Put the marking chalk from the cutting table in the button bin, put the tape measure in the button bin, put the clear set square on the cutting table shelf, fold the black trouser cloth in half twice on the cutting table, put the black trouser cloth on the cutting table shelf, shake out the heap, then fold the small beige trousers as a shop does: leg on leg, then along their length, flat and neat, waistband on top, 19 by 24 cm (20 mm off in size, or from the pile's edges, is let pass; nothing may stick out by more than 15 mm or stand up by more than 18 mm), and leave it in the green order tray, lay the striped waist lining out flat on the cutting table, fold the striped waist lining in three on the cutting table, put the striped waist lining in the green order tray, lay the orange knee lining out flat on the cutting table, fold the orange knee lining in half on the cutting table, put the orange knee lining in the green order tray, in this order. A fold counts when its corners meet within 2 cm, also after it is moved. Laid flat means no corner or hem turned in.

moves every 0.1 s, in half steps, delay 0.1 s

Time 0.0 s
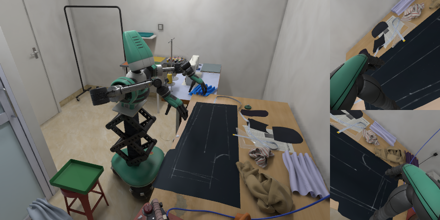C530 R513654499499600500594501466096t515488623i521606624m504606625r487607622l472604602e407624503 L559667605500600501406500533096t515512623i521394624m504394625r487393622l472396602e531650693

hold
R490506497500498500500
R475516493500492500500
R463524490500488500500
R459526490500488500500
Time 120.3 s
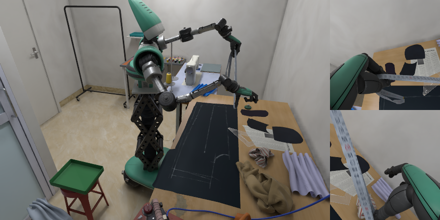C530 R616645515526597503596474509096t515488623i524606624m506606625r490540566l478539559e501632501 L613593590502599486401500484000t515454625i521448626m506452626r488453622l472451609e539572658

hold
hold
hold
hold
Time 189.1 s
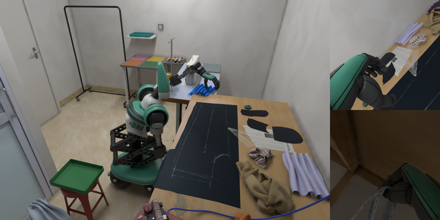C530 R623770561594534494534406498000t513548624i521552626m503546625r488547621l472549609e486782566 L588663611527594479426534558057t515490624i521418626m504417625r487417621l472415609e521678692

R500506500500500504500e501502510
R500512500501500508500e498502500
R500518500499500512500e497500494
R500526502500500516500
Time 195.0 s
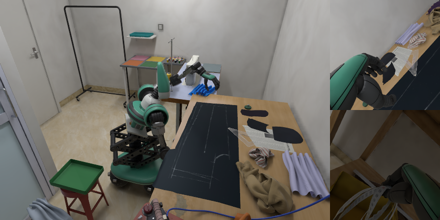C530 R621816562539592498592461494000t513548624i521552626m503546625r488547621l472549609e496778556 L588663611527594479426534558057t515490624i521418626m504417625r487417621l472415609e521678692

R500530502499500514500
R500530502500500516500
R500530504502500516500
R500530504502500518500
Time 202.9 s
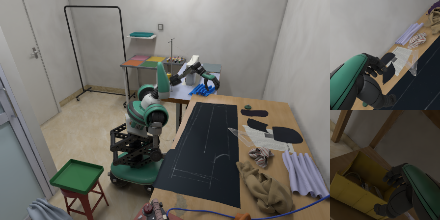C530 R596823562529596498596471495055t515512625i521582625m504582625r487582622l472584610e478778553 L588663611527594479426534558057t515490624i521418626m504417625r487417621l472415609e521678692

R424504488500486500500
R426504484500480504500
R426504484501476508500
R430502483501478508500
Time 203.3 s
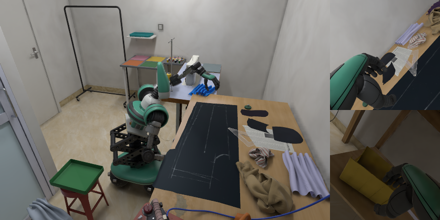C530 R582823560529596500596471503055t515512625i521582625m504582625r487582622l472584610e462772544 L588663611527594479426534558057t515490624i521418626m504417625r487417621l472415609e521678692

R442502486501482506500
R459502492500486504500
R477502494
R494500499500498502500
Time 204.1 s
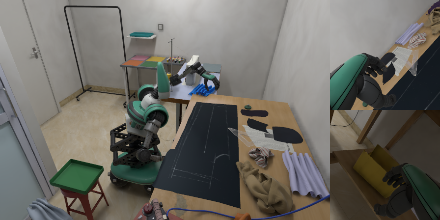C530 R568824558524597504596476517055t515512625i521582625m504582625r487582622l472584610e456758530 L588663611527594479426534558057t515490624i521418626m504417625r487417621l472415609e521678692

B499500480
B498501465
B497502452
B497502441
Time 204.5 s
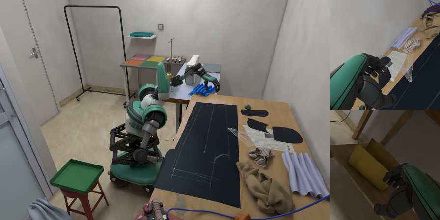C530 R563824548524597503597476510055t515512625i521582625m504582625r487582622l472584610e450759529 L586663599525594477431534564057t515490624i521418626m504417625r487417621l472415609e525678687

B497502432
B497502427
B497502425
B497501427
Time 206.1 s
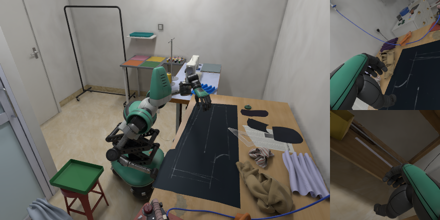C530 R512824499523597492591476466055t515512625i521582625m504582625r487582622l472584610e401758533 L556663535512594468466534588057t515490624i521418626m504417625r487417621l472415609e540678639

Re507532548
R498500500e512538561
R498500498e517538563
Re523538566
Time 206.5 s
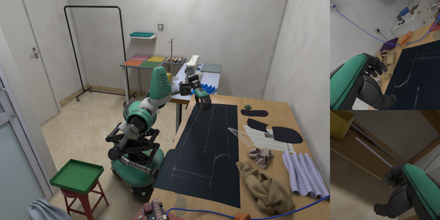C530 R512824499523597492591476466055t515512625i521582625m504582625r487582622l472584610e403764541 L556663535512594468466534588057t515490624i521418626m504417625r487417621l472415609e540678639

Re529540567
R498498498e535536569
R494498499498498502500e530526555
R486496499498492502500e504504516
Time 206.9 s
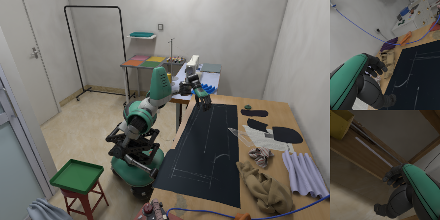C530 R512824499523597492591476467055t515512625i521582625m504582625r487582622l472584610e409772555 L556663535512594468466534588057t515490624i521418626m504417625r487417621l472415609e540678639

R474496501500484504500
R462492498501476506500
R456488499501470506500
R452488499501466508500
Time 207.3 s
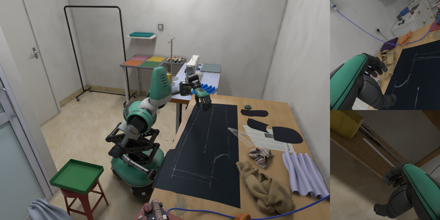C530 R506823499521598495596479480055t515512625i521582625m504582625r487582622l472584610e405769553 L556663535512594468466534588057t515490624i521418626m504417625r487417621l472415609e540678639

R452490499501466508500
R451490497501468508500
R451488497501468506500
R452488499501466506500
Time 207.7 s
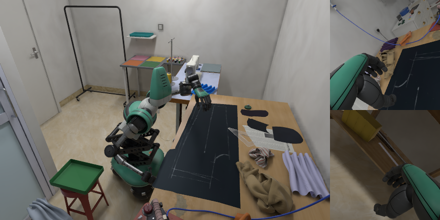C530 R495820499516599499599484503055t515512625i521582625m504582625r487582622l472584610e397759542 L556663535512594468466534588057t515490624i521418626m504417625r487417621l472415609e540678639

R452490499501466508500
R452490499501468508500
R450478499499470508500
R446456502499474508500
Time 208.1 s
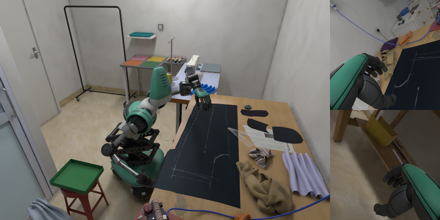C530 R485818499511599503596489527055t515512625i521582625m504582625r487582622l472584610e393752537 L556663535512594468466534588057t515490624i521418626m504417625r487417621l472415609e540678639

R444438504499480508500
R444432506497482506500
R444432506497482506500
R444432504497482508500
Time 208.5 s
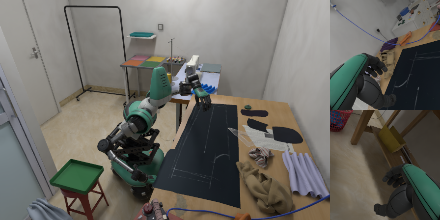C530 R473805500506600502590494542055t515512625i521582625m504582625r487582622l472584610e387744538 L556663535512594468466534588057t515490624i521418626m504417625r487417621l472415609e540678639

R446432504497482508500
R450430503499484508500
R460426498499488506500
R473420491
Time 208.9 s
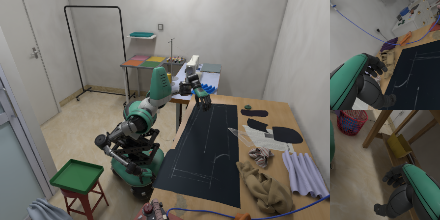C530 R463792501501600500585499552055t515512625i521582625m504582625r487582622l472584610e383737541 L556663535512594468466534588057t515490624i521418626m504417625r487417621l472415609e540678639

R484416486
R488414483e498480484
R488412483e500478478
R488412483e502482478
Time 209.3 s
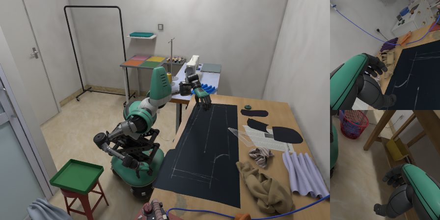C530 R458772498500600500584500555055t515512625i521582625m504582625r487582622l472584610e381733540 L556663535512594468466534588057t515490624i521418626m504417625r487417621l472415609e540678639

R490420485e504484477 Le500500502
R493438489
R495458492
R498478496
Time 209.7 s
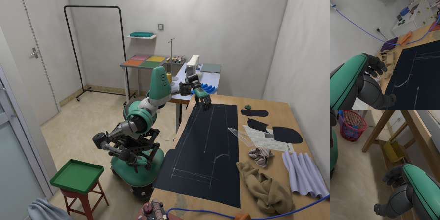C530 R456757495500600500584500555055t515512625i521582625m504582625r487582622l472584610e382729536 L556663535512594468466534588057t515490624i521418626m504417625r487417621l472415609e540678639

hold
hold
hold
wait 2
R500494500 L496490502
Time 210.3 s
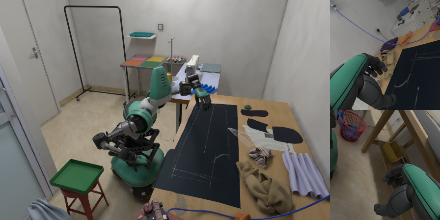C530 R456755495500600500584500554055t515512625i521582625m504582625r487582622l472584610e382729536 L556663535512594468466534588057t515490624i521418626m504417625r487417621l472415609e540678639

R500482500e507512493 L494476503500500498500e493494489
R498466500500500498500e509512491 L492462503e488484485
R498456500e507498491 L492450501500500498500e482470486
R496448500e507484489 L494444503e477460488
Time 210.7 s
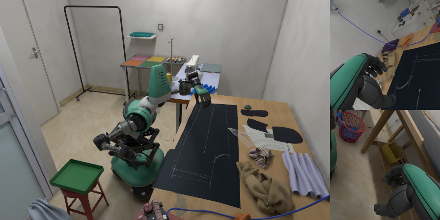C530 R456750494501600500584499554055t515512625i521582625m504582625r487582622l472584610e383731535 L555657536513594468466535588057t515490624i521418626m504417625r487417621l472415609e538676637

R498444500500500500500e507476487 L498444502e475454489
R500448500e503470490 L500450500e477454492
R502454500e501468492 L502456500e479456496
R500456500e499468494 L502458500e480458498
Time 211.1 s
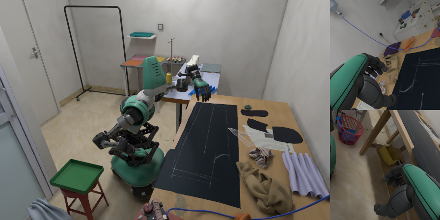C530 R455739494501600500584499554055t515512625i521582625m504582625r487582622l472584610e384726532 L554645536513594468466535588057t515490624i521418626m504417625r487417621l472415609e533666635

R500460502e500468496 L500462500e482462498
R500462500e500468498 L500462500e482462498
R500460500e500464498 L500460500e482458498
R500456500e500462496 L502458500e480456498
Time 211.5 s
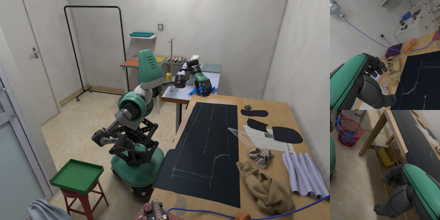C530 R456730494501600500584499554055t515512625i521582625m504582625r487582622l472584610e384719531 L554636536513594468466535588057t515490624i521418626m504417625r487417621l472415609e528657634

R500458500e500464496 L502462500e479458496
R500462500e502466498 L502464500e481460496
R500460500e502466498 L504462500e479458494
R500460500e504466498 L502462498e477458494
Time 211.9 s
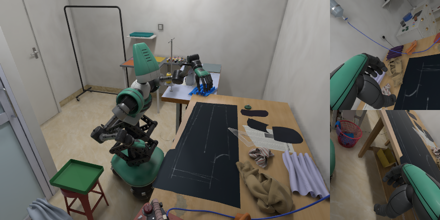C530 R456721494501600500584499554055t515512625i521582625m504582625r487582622l472584610e384711530 L555628536513594468466535588057t515490624i521418626m504417625r487417621l472415609e524648634

R500464500e504468500 L504468500e479462494
R500470500500500502500e502468502 L504476500500500502500e483468496
R500482500e504478504 L506486499e487480495
Re506494503 L504498498e493496493
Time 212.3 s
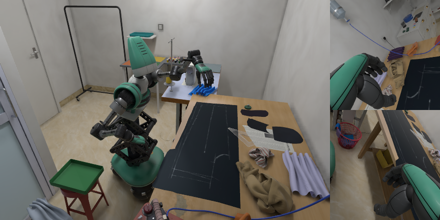C530 R455714494500600500584500555055t515512625i521582625m504582625r487582622l472584610e385704530 L555622536512594468466534588057t515490624i521418626m504417625r487417621l472415609e519640632

hold
L502500500
hold
hold
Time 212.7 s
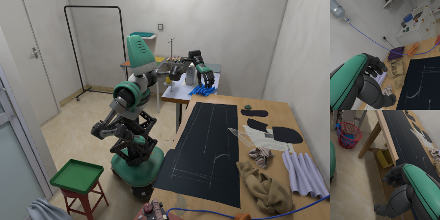C530 R456715494500600500584500555055t515512625i521582625m504582625r487582622l472584610e386703531 L556623535512594468466534588057t515490624i521418626m504417625r487417621l472415609e519640632

hold
Rt500497500i499504501m500494498r500498500
Rt500489501i498512501m501479488r501483494l501493500
Rt500481500i496519500m501467470r502465477l504469492
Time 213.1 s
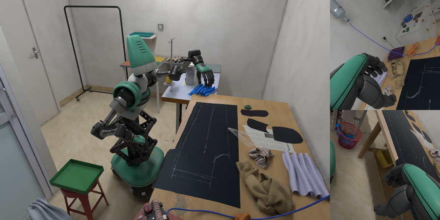C530 R456714494500600500584500555056t515511625i520584626m504578624r487581622l472584610e386703530 L556622535512594468466534588057t515490624i521418626m504417625r487417621l472415609e518639632

Rt500480498i495518497m502470458r502463458l507456471
Ri496512497m501483466r501476456l506464456
Rt500493498m501495483r501492468l502486460
Rm501498493r501498489l500498480
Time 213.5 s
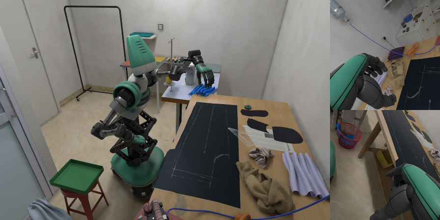C530 R456714494500600500584500555069t515490623i515603625m506544581r489540576l479538575e386703530 L556622535512594468466534588057t515490624i521418626m504417625r487417621l472415609e518639632

Rm500500495r501500498l500502493
Rr500500498l500501497
R506498503t500509501i500496501r500501496 L500498504500498500500
R521498510500504500500t500515502i500491502l500500498e493488493 L503496514500496500500
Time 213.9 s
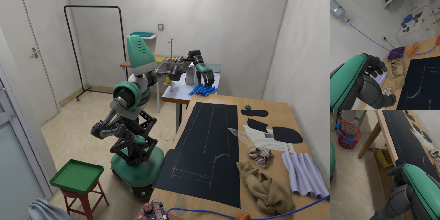C530 R456714494500600500584500555072t515488623i515606624m506544575r490540569l479539561e386703530 L556622535512594468466534588057t515490624i521418626m504417625r487417621l472415609e518639632

R542496518500508500500t500515499i500488501e490478485 L509496527500494500500e519506524
R565496527500514500500t500513494i500491500e502484480 L513496543500490500500e528506539
R582496534500516498500t500512487e516492476 L516496553500486500500e529504549
R586496535500516498500t501511485i500493491 L516496555500486500500e528502555
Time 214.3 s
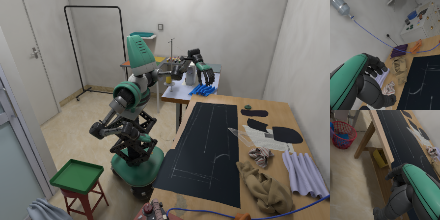C530 R466714499499600500588501548046t515507621i515591626m506544575r490540566l478539560e385700527 L558621542515594469461535585057t515490624i521418626m504417625r487417621l472415609e522641636

R586494535500518498500t500505491i500490485e533498470 L516494555500486500500e524496554
R586494535500518498500t501504494i501490483e539502468 L514494555500486502500e522494552
R588496535502518498500t500504497i500497500m500500499 L516496555502484502500
R588494535500518498500t500501499i499505505 L516492555500486500500
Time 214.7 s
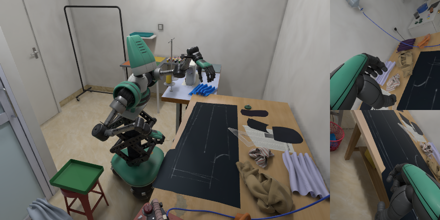C530 R485713506499600500593501537031t516515608i516579610m506544575r490540566l478539560e391699521 L562621554517594470451534580057t515490624i521418626m504417625r487417621l472415609e528641648

R586494535500516498500t500500499i500499496 L516494555500486500500
R585496541500514498500i501497492 L518500558502486502500
R583496546500512498500i501496492m500500501 L520506560504488504500
R582498550500510496500 L520510560504488504500
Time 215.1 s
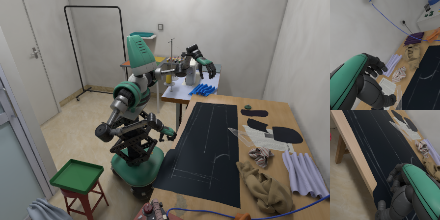C530 R501713513499600500596501528030t516516607i516578610m506544574r490540566l478539560e401693510 L565620564520594473444534576057t515490624i521418626m504417625r487417621l472415609e531642656

R580498550502508496500 L520510558504488504500
R569498545502508498500e560438461 L518508552504490504500
R560498534500508498500e560484482 L515508547504492504500
R562498534502508498500e573544504 L515508547504492504500
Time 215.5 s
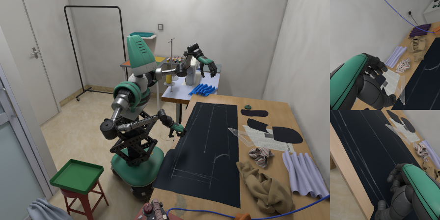C530 R518713523499600500598501520029t516516607i516577607m506544575r490540566l478539560e413679500 L570623578520595477436530571057t515490624i521418626m504417625r487417621l472415609e533644664

R571498543502508498500e590570519 L518508554504490504500
R581498544500508498500 L520514560506486503500
R586498537500508498500 L523524564505484506500
R590498529500508498500 L523532564505482506500
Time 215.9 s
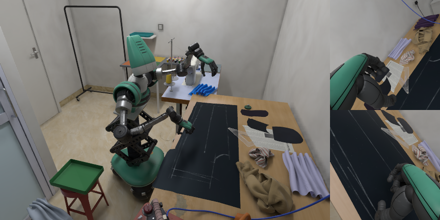C530 R534713531500600501599500515029t516516607i516577607m506544575r490540566l478539560e431690503 L574626590519597482430526566057t515490624i521418626m504417625r487417621l472415609e534646670

R589498523500508498500 L523536564505480506500e501518546
R581498520500508498500 L518534558504482504500e499516546
R564498515500506500500 L515528547502486504500
R541500508 L509518529502492502500
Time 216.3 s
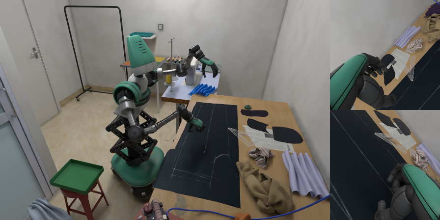C530 R552712536500600501600500510029t516516607i516577607m506544575r490540566l478539560e451695510 L579633603518597487421522557057t515490624i521418626m504417625r487417621l472415609e534651680

R518500502500502498500 L503508512502496502500
L498500502
hold
hold
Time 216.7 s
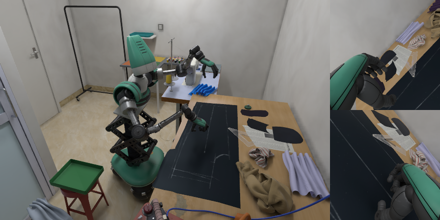C530 R556713537500600500600500508029t516516607i516577607m506544575r490540566l478539560e457696512 L580635605517598488419521555057t515490624i521418626m504417625r487417621l472415609e534652683

hold
hold
L502498500
hold
L500500500
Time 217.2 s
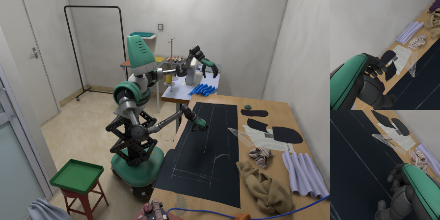C530 R556713537500600500600500508029t516516607i516577607m506544575r490540566l478539560e457696512 L580635605517598489419521555057t515490624i521418626m504417625r487417621l472415609e534652683

hold
hold
hold
B503499502
B508497506
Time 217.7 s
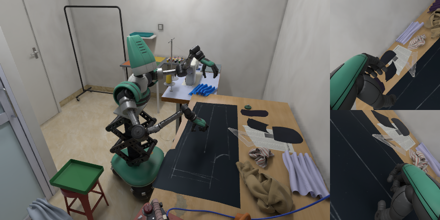C530 R556713537500600500600500508029t516516607i516577607m506544575r490540566l478539560e457696512 L580635605517598488419521555057t515490624i521418626m504417625r487417621l472415609e534652683

B515495511
B521494516
B526492519
B530491522
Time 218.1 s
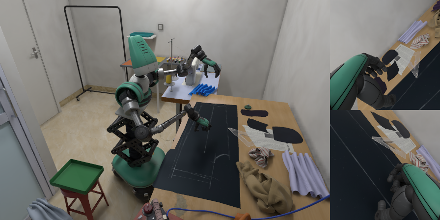C530 R563712537500600500599500511029t516516607i516577607m506544575r490540566l478539560e465696510 L585635607518598489417521552057t515490624i521418626m504417625r487417621l472415609e537652682

B533490525
B535490527
B536489527
B536489527
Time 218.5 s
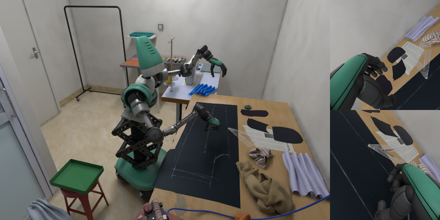C530 R581712539500600500598500518029t516516607i516577607m506544575r490540566l478539560e485696505 L598635610518598490414521546057t515490624i521418626m504417625r487417621l472415609e545652682

B534490526
B531491524
B528492521
B523493517
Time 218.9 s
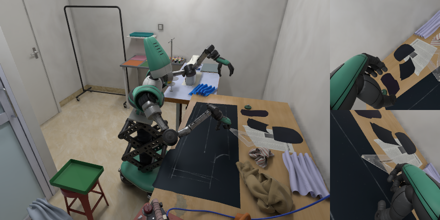C530 R599713542500600501597500525029t516516607i516577607m506544575r490540566l478539560e507696501 L611635614519598492411521540057t515490624i521418626m504417625r487417621l472415609e553652683

B517494512
B510496508
hold
hold
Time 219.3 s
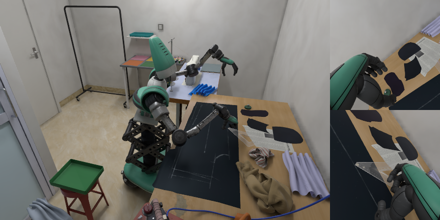C530 R611713545500600501595500530029t516516607i516577607m506544575r490540566l478539560e519696500 L619635617519598493409520536057t515490624i521418626m504417625r487417621l472415609e557652683

hold
hold
hold
R512504497
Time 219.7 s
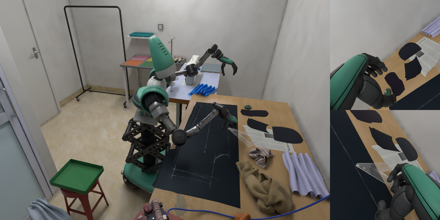C530 R610712546500600500595500530029t516516607i516577607m506544575r490540566l478539560e519696500 L618635618519598492409521536057t515490624i521418626m504417625r487417621l472415609e557652683

R523508494
R535512490500498500500
R545516487
R551520485500498500500
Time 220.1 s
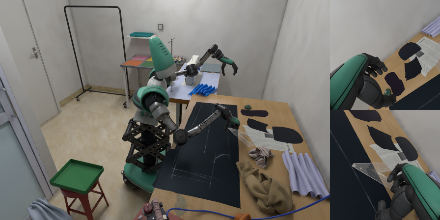C530 R615714544500600500595500530029t516516607i516577607m506544575r490540566l478539560e521695501 L619635617519598493409521536057t515490624i521418626m504417625r487417621l472415609e557652683

R553520484
R553520486500498498500
R553518486
R551518485500498498500
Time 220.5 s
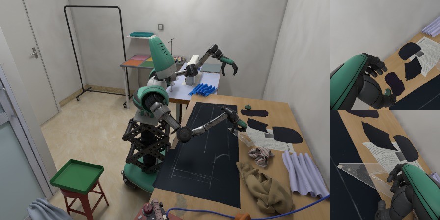C530 R626719541499600501595500532029t516516607i516577607m506544575r490540566l478539560e527694507 L619635617519598493409521536057t515490624i521418626m504417625r487417621l472415609e557652683

R551518485
R541516488498498500500
R529510491
R515504494
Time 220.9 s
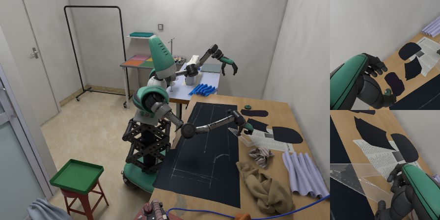C530 R636723538499600500594501533029t516516607i516577607m506544575r490540566l478539560e534691513 L619635617519598493409521536057t515490624i521418626m504417625r487417621l472415609e557652683

hold
R500498500500500498500
hold
hold
